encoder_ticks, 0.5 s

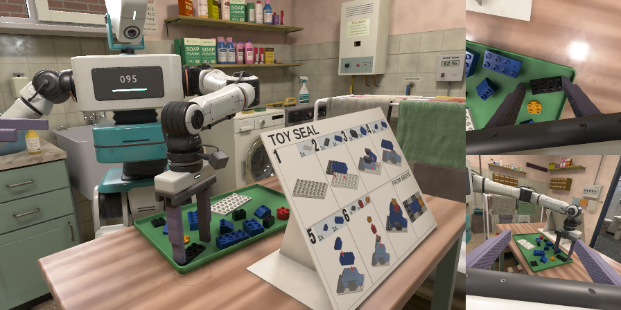R joints 17 48 4 103 -49 80 -60, 424 -192 257, 9 99 -7, 100 -9 0, 128. L joints 85 15 -91 55 -92 86 87, 592 128 23, -2 0 -100, 73 -68 -1, 73. Torso joints 332. Base. Camera 1170 96 358, -95 20 -25, 22 98 -4
2246,2590,2089,3220,1493,2961,1363,128,3014,2221,1009,2672,999,3025,3035,73,332,0,0,2048

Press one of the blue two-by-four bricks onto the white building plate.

2249,2589,2086,3217,1492,2962,1363,128,3003,2217,1006,2665,995,3013,3032,74,332,0,0,2048
